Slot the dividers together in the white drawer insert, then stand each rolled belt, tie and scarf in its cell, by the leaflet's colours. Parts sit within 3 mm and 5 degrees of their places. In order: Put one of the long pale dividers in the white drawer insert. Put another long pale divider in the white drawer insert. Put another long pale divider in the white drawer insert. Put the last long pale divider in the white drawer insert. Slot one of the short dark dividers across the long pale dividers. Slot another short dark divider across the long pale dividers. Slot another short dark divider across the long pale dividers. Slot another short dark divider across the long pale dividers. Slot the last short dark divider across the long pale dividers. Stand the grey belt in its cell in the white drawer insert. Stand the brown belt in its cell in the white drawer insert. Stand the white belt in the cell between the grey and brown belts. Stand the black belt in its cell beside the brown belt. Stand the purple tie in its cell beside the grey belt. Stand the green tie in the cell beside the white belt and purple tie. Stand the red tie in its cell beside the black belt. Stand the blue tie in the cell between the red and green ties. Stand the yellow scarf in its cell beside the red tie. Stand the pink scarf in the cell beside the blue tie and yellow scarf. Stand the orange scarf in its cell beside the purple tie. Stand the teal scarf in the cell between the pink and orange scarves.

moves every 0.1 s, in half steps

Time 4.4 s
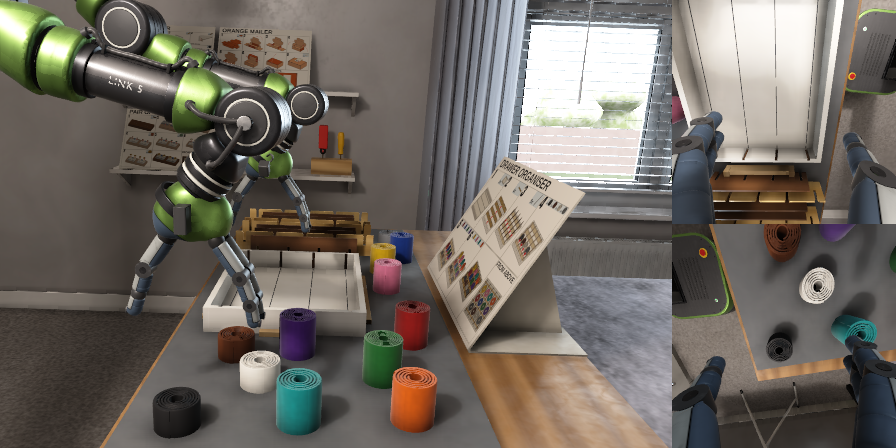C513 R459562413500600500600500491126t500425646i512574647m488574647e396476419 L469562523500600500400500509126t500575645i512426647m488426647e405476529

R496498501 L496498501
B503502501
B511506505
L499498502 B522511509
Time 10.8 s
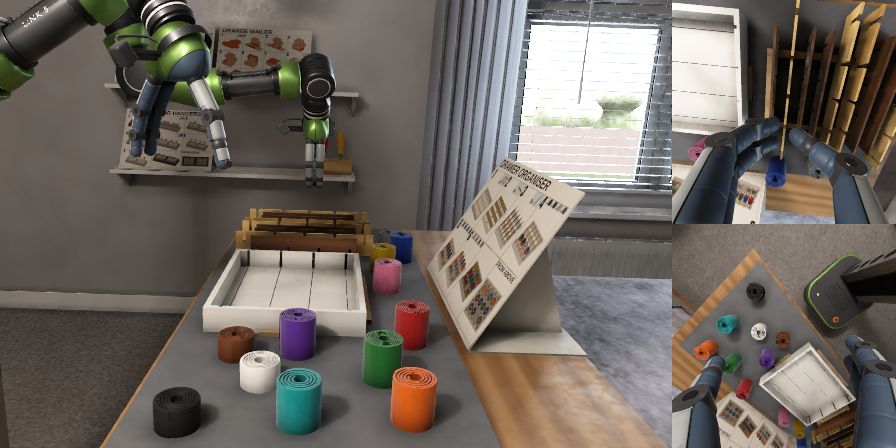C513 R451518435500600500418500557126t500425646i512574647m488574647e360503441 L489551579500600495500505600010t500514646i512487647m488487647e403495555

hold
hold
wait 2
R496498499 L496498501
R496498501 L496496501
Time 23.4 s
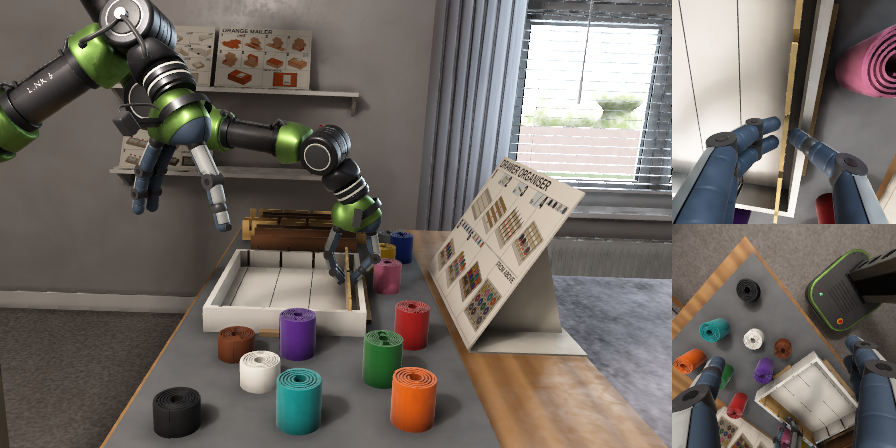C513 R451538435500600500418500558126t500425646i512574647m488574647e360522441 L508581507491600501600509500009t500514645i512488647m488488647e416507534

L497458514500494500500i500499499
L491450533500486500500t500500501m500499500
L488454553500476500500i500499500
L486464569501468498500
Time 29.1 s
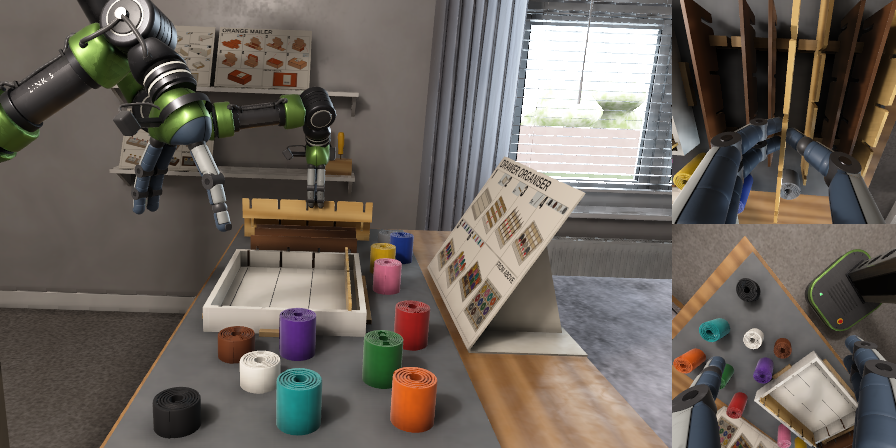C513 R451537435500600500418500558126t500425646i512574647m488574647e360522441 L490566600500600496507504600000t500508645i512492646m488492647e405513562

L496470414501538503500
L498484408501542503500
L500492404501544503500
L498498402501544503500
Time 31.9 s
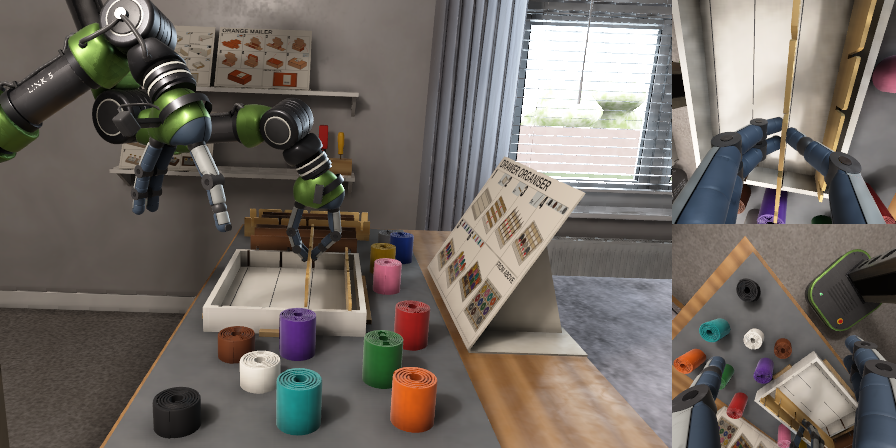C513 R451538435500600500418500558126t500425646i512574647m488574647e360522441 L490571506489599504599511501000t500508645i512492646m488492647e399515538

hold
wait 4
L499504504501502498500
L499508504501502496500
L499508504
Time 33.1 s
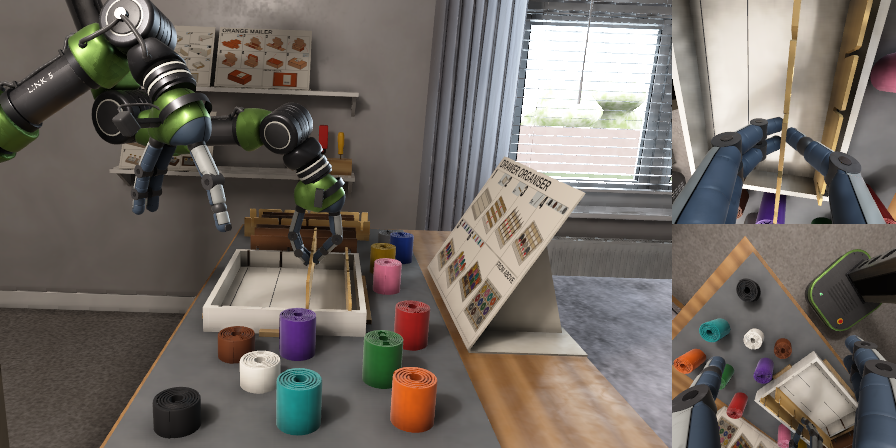C513 R451538435500600500418500558126t500425646i512574647m488574647e360522441 L491573506491599504600509499000t500508645i512492646m488492647e399516538

L498508499498500499500
hold
L493502502
L491500501498500499500
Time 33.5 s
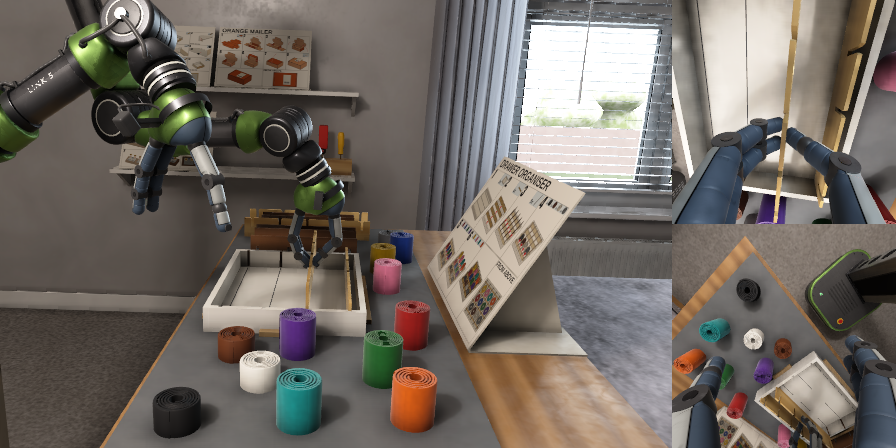C513 R451538435500600500418500558126t500425646i512574647m488574647e360522441 L491574506491600503600509499000t500508645i512492646m488492647e399516538

L491502501
L496502501
L501504503
L501506503497500501500
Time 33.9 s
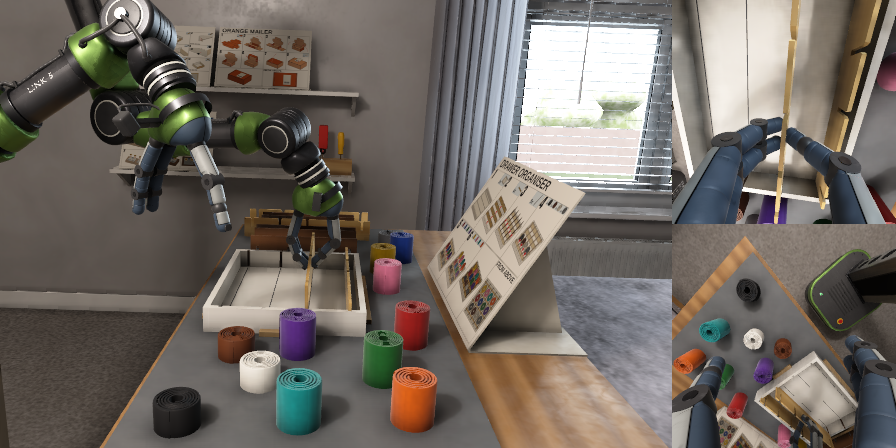C513 R451538435500600500418500558126t500425646i512574647m488574647e360522441 L490575506491600502600509499000t500508645i512492646m488492647e398516538

L501508503
L499506502
hold
hold
hold
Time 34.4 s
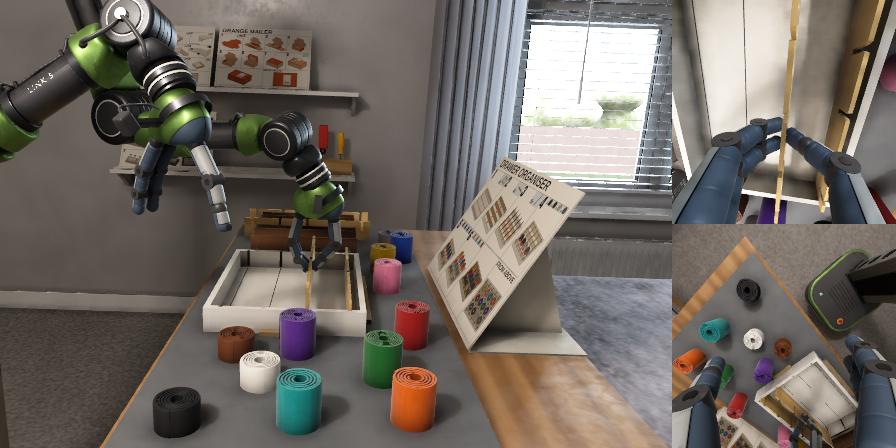C513 R451538435500600500418500558126t500425646i512574647m488574647e360522441 L491576506490600501600510499000t500508645i512492646m488492647e398516539

L497514501t500481490i500518491
L497528501499500502500
L499534502
L500526500
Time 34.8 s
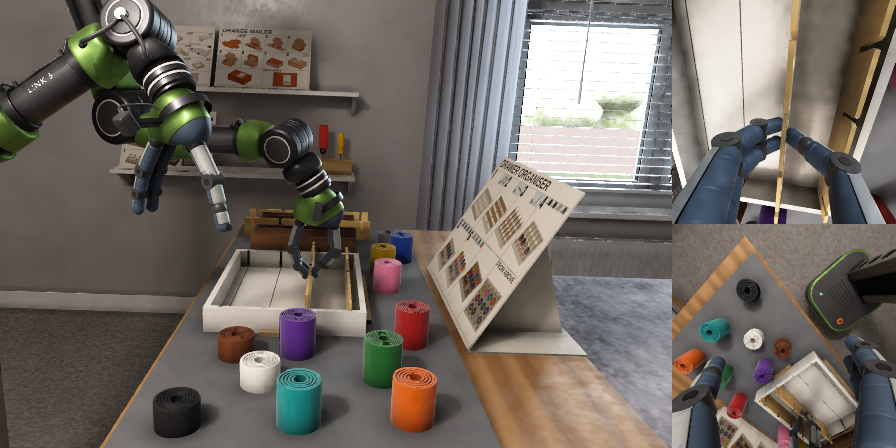C513 R451538435500600500418500558126t500425646i512574647m488574647e360522441 L491580506490599501599510499000t500508645i512492646m488492647e399516538

hold
L497506501
hold
hold
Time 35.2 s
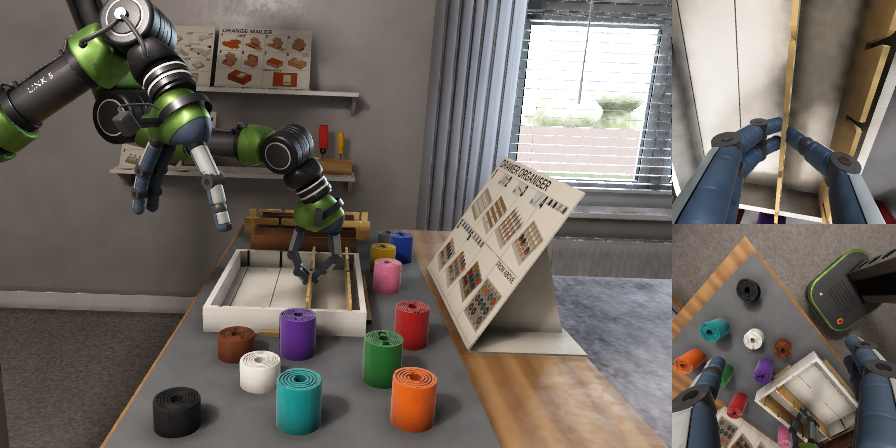C513 R451537435500600500418500558126t500425646i512574647m488574647e360522441 L491582506490599501599510499000t500508645i512492646m488492647e399516538

hold
Lt500485493i500514493m500514493
Lt500495498i500505498m500505498
Lt500501500i500499500m500499500
Lt500502500i500498500m500498500
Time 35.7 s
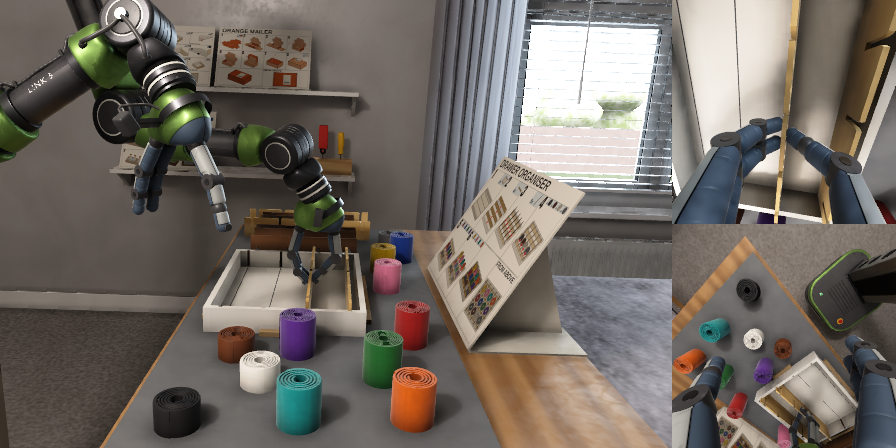C513 R451538435500600500418500558126t500425646i512574647m488574647e360522441 L491582506490599501599510499000t500509645i512492647m488492647e399516538

Lt500503500i500497500m500497500
Lt500503500i500497500m500497500
hold
Li500498500m500497500
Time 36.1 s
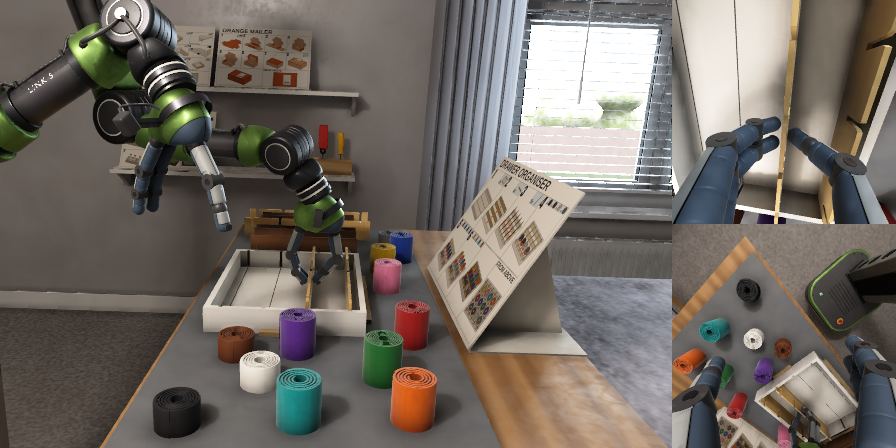C513 R451538435500600500418500558126t500425646i512574647m488574647e360522441 L491583506490599501599510499008t500513645i512488647m488488647e399516538

L498496499t500501500m500498500
L497480501
L498464506500498500500t500501500
L498452525502490501500
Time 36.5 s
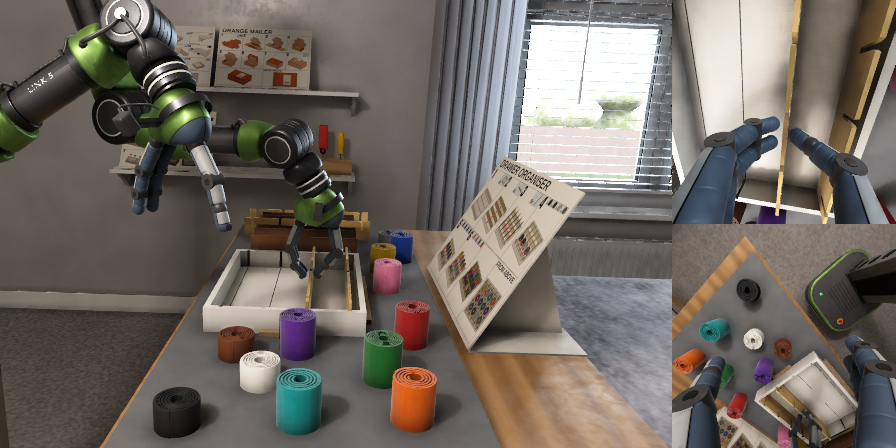C513 R451538435500600500418500558126t500425646i512574647m488574647e360522441 L491579507490599501599510500010t500514645i512487647m488486647e399516539

L499450546503480499500
L498458567503472499500
L497470582503466497500
L497484592503462499500
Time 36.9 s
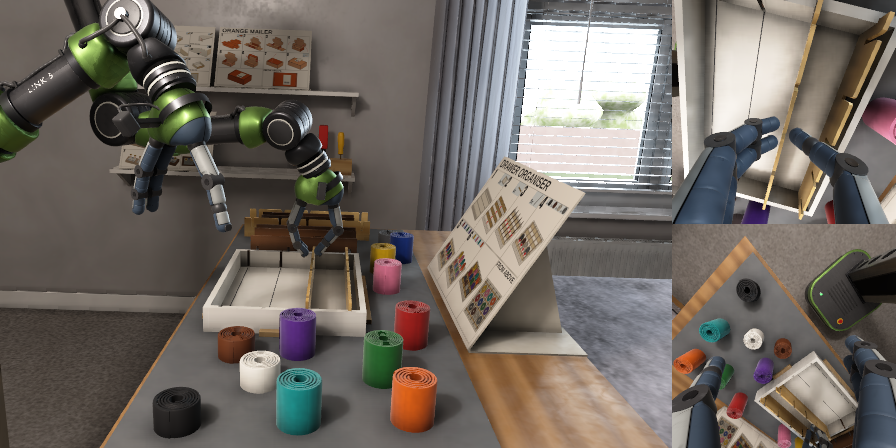C513 R451538435500600500418500558126t500425646i512574647m488574647e360522441 L490572519491600500598509517011t500514645i512487647m488486647e396517541

L500490597503458497500
L498496601503456497500
L497498605503456497500
L496498607503456497500
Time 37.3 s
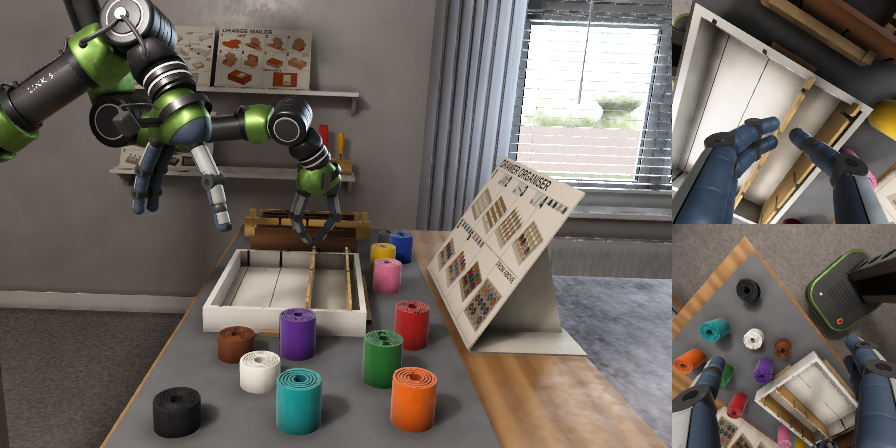C513 R451538435500600500418500558126t500425646i512574647m488574647e360522441 L490571537492600499590507543011t500514645i512487647m488486647e394518546

L498498608503456497500
L497500605503456497500
L499498606501456496500
L497498605501454498500
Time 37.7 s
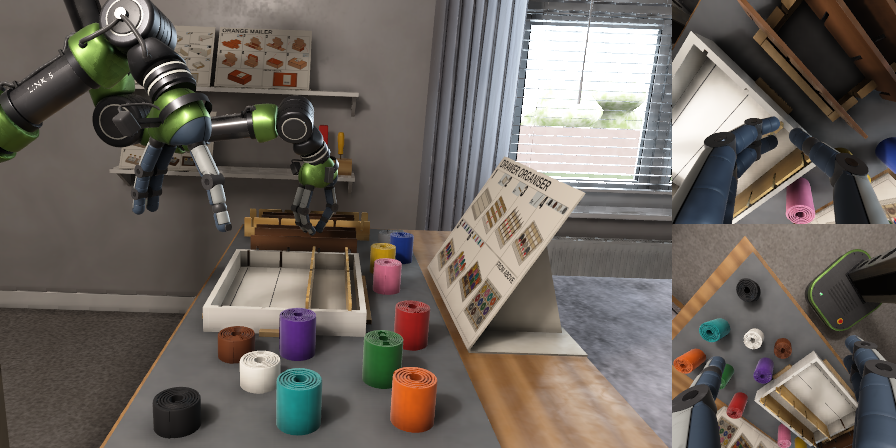C513 R451537435500600500418500558126t500425646i512574647m488574647e360522441 L490571556495600498575505566011t500514645i512487647m488486647e394518550

L497498605501454498500
L497500605503454499500
L499498606503456499500
L499498606503456499500
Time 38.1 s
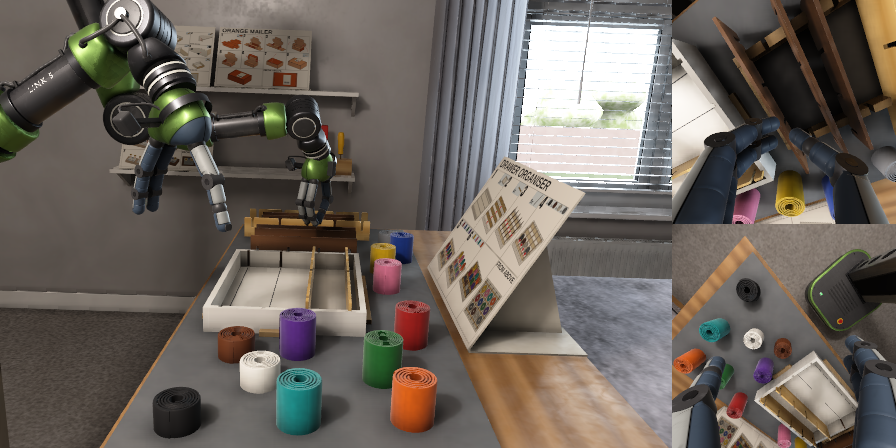C513 R451537435500600500418500558126t500425646i512574647m488574647e360522441 L490571575496600497553505585011t500514645i512487647m488486647e396518554

L497498605501456498500
L498498603501456498500
L496500601501456498500
L497504594501460498500
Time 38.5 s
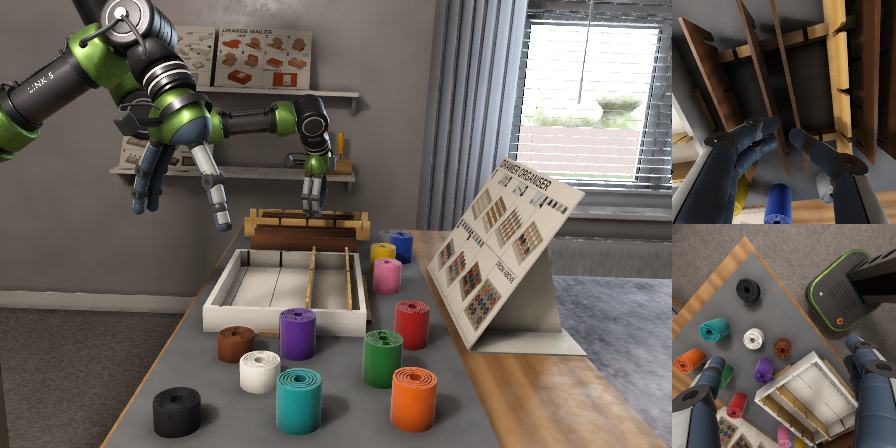C513 R451537435500600500418500558126t500425646i512574647m488574647e360522441 L490572592498600496531505595011t500514645i512487647m488486647e401515559

L497506588501462498500
L497510580501466498500
L498514571500470500500
L498522559500474500500
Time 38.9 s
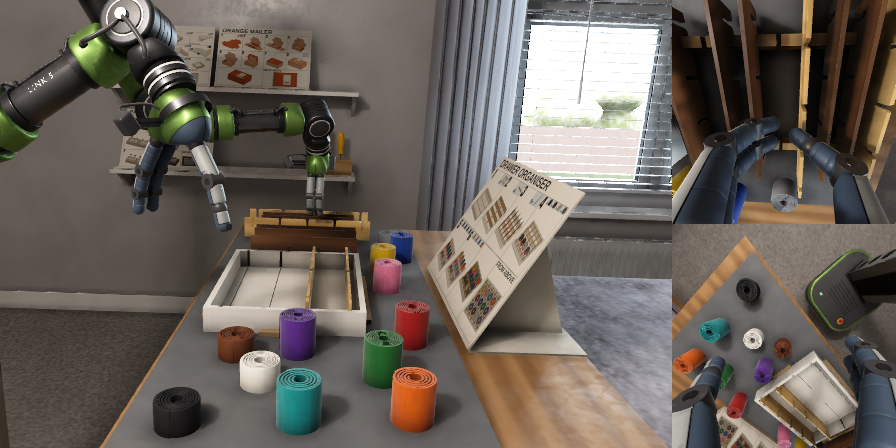C513 R451537435500600500418500558126t500425646i512574647m488574647e360522441 L490574608499600495508505600011t500514645i512487647m488486647e406513565

L499530546500480500500
L498534529503488499500
L499532515503494499500
L497524503
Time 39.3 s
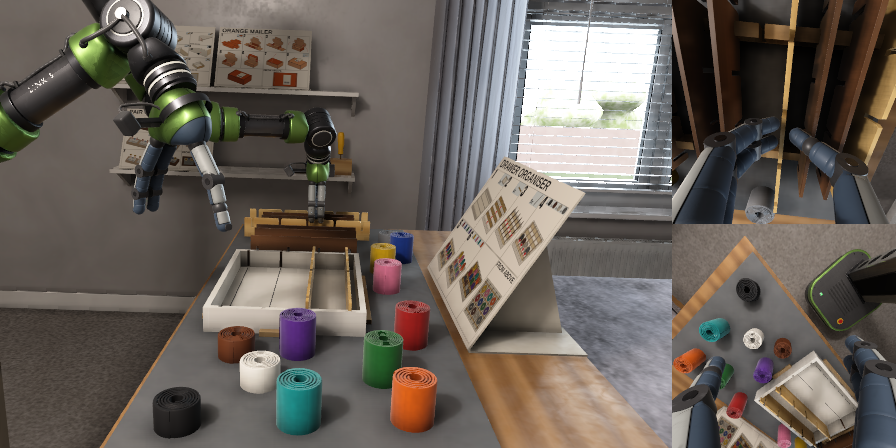C513 R451537435500600500418500558126t500425646i512574647m488574647e360522441 L490580613500600496500504600011t500514645i512487647m488486647e410510568

L498516499
hold
hold
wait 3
L497498497
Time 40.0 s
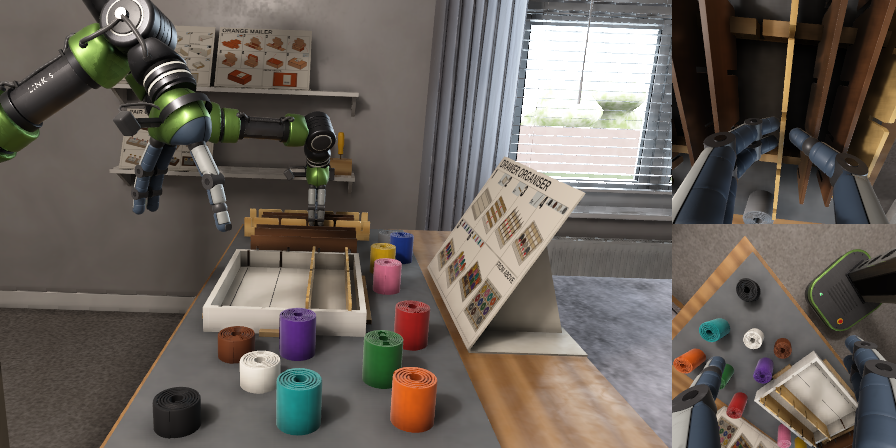C513 R451537435500600500418500558126t500425646i512574647m488574647e360522441 L490582613500600496500504600011t500514645i512487647m488486647e410510568

hold
L497498497
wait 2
Lt500496500i500505500m500506500
hold
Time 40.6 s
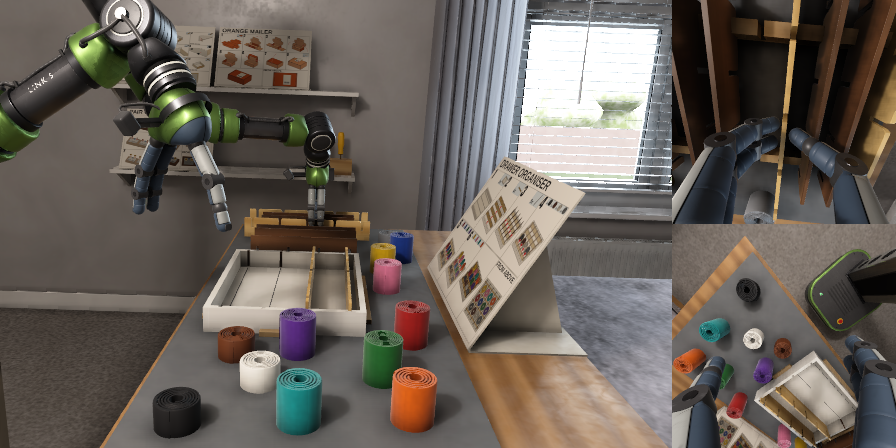C513 R451537435500600500418500558126t500425646i512574647m488574647e360522441 L490582613500600496500504600009t500514645i512488647m488487647e410510568

Lt500496501i500505500m500506500
Lt500496500i500506499m500506499
L498488499t500496498i500503498m500504498
L498472499t500488494i500509496m500510495
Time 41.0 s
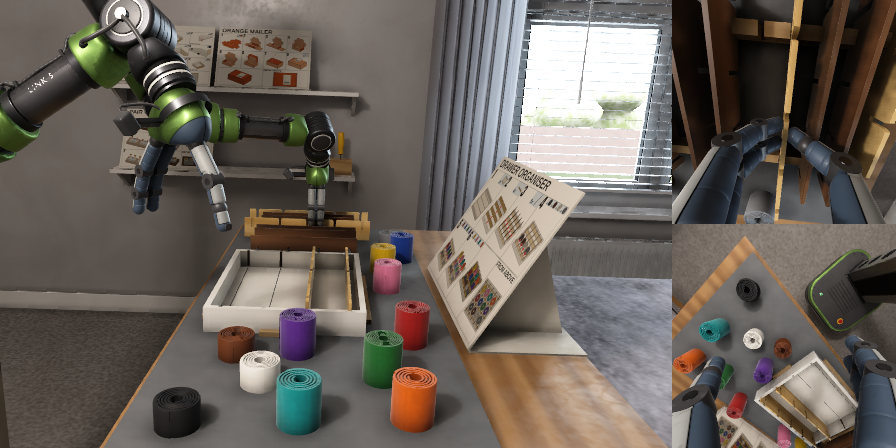C513 R451537435500600500418500558126t500425646i512574647m488574647e360522441 L490582613500600496500504600002t500511646i512492647m488492647e410510568

L499450497t500481489i500514493m500515492
L497428497t500480488i500516492m500517491
L496420482500508500500t500480489i500516492m500517492
L492424457500518500500t500481490
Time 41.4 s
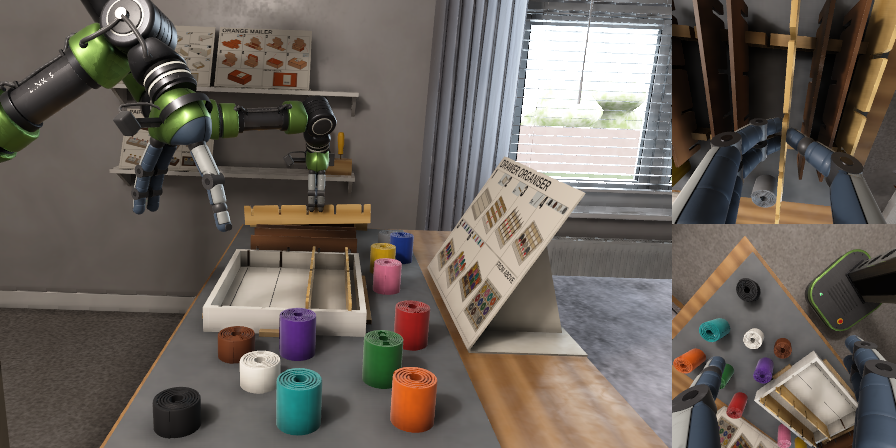C513 R451537435500600500418500558126t500425646i512574647m488574647e360522441 L490571612500600496501504600000t500509644i512492646m488493646e408511567

L487442430501528503500i500517492
L482462413501536503500
L481478402501540503500
L481490396501544503500
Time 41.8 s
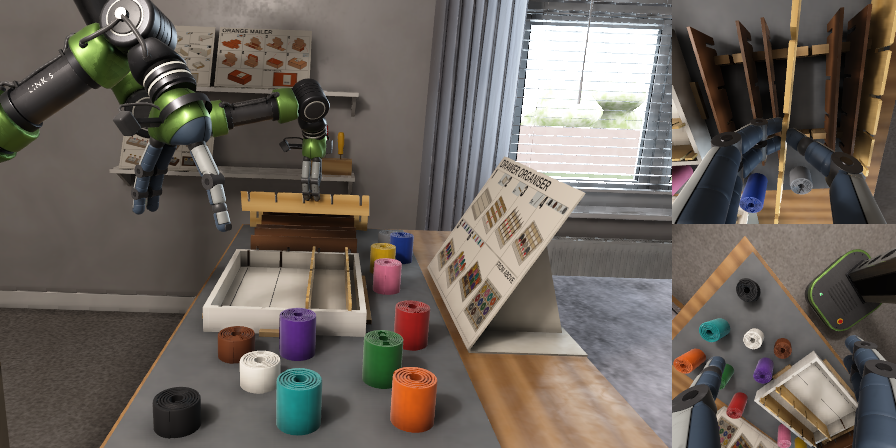C513 R451537435500600500418500558126t500425646i512574647m488574647e360522441 L487563598499600497521503598000t500509644i512492646m488493646e401515561

L482494394501544503500
L480498393499546502500
L480498393499546502500
L481500392499546502500
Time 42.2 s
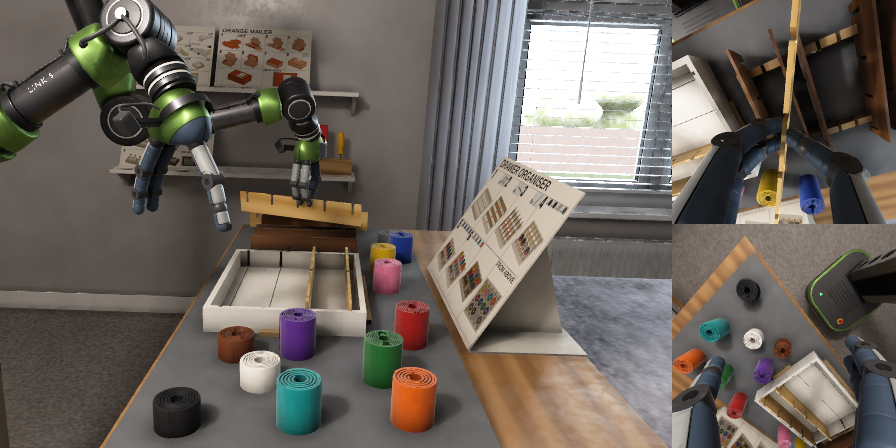C513 R451537435500600500418500558126t500425646i512574647m488574647e360522441 L484562579497600499548503588000t500509644i512492646m488493646e393519554

L481498392499544502500
L480498393499544502500
L480500393499544504500
L480500393499546504500
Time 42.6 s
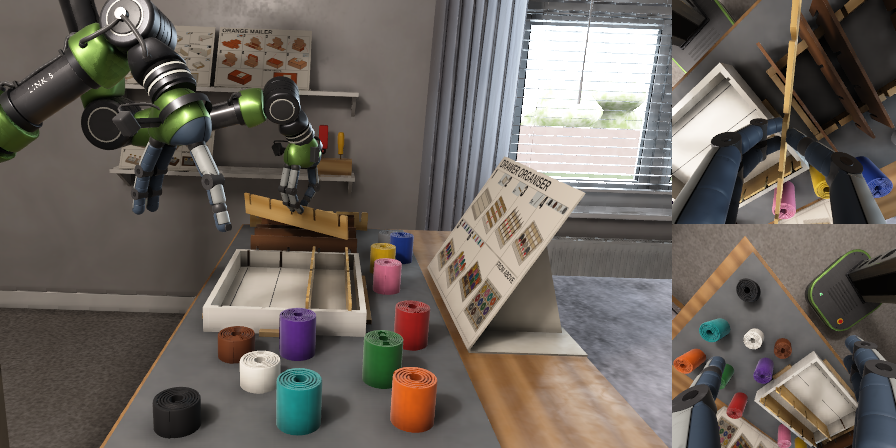C513 R451537435500600500418500558126t500425646i512574647m488574647e360522441 L481562560495600500570503571000t500509644i512492646m488493646e387520551

L480498393499546504500
L480498393499546504500
L480500393499544504500
L480500393497544503500
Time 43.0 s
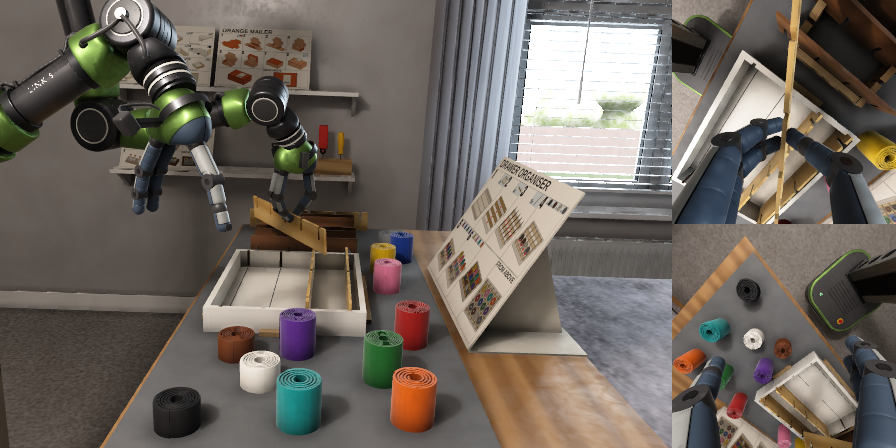C513 R451538435500600500418500558126t500425646i512574647m488574647e360522441 L478562540493600502587505549000t500509644i512492646m488493646e384521548

L481500396497544503500
L482502400497542503500
L484504407499538504500
L484508414498536506500
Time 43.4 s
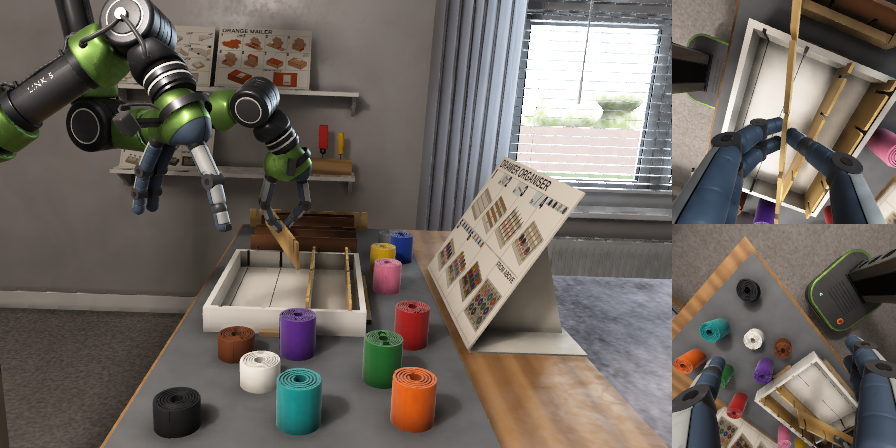C513 R451538435500600500418500558126t500425646i512574647m488574647e360522441 L475563522491600503597508524000t500509644i512492646m488493646e383521545

L485514421497534503500
L487520430497530503500
L488526443497524503500
L491530459497518501500
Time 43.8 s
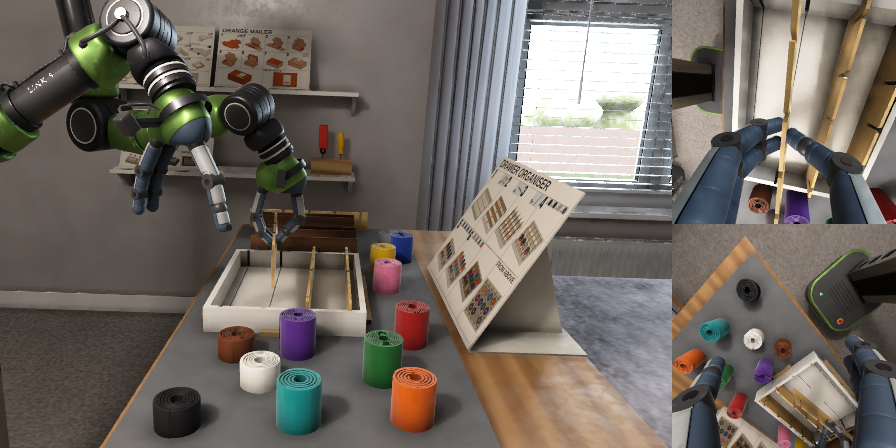C513 R451538435500600500418500558126t500425646i512574647m488574647e360522441 L473566509489599504599510505000t500509644i512492646m488493646e384520543

L493528476
L496522488
L497512497500502500500
hold
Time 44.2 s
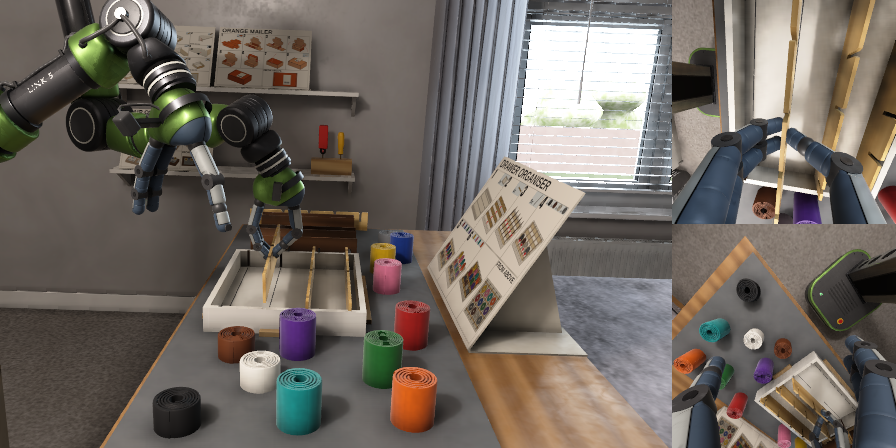C513 R451538435500600500418500558126t500425646i512574647m488574647e360522441 L473571506489599504599511501000t500509644i512492646m488493646e384520542

hold
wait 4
L499500504
hold
hold
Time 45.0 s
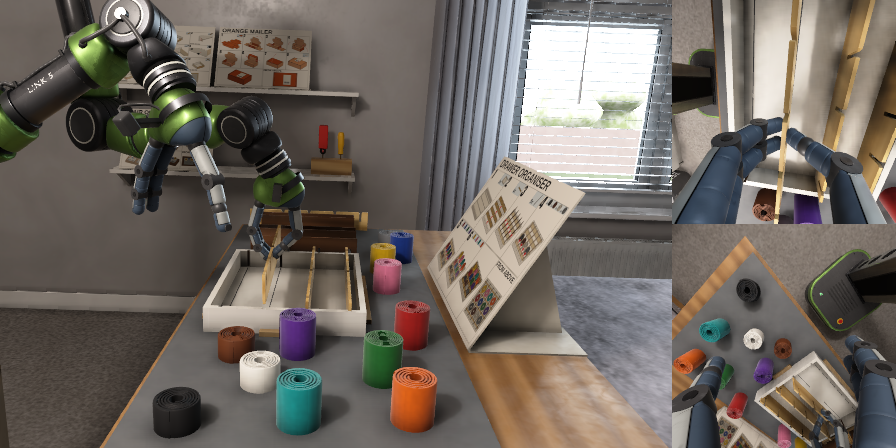C513 R451538435500600500418500558126t500425646i512574647m488574647e360522441 L473571506489599504599511500000t500509644i512492646m488493646e384520543

hold
hold
L497498501503502503500
hold
L500498500503502503500
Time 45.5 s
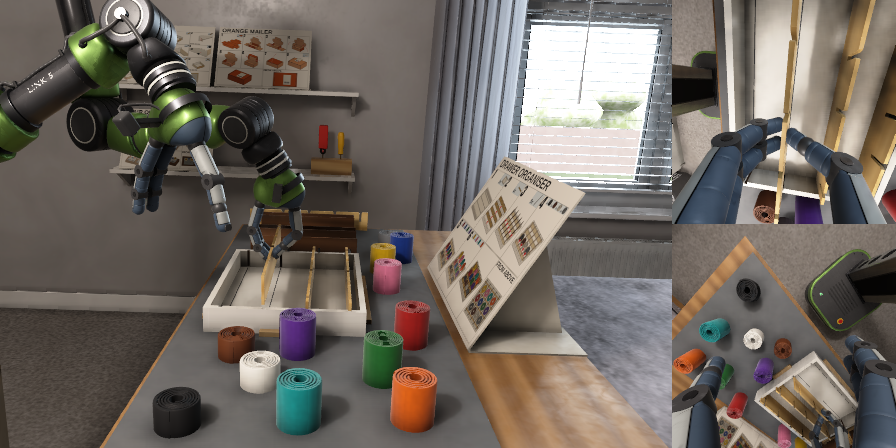C513 R451538435500600500418500558126t500425646i512574647m488574647e360522441 L473571506488599506599512500000t500509644i512492646m488493646e385520542

L500502500
L500508500
L499508502502500501500
L502506501t500482491i500518491
